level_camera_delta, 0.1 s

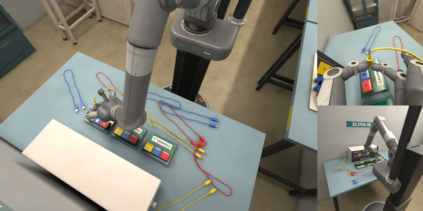R -275 699 385, -68 56 47, 66 19 73, 5, tips 0 -17 159, 30 94 177, 0 11 161, -30 94 176. Base. Camera 839, 1 87 49, 100 -1 0

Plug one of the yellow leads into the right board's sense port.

R497522489515485494495t500513492i500500500m500481488r500500501 B500500500
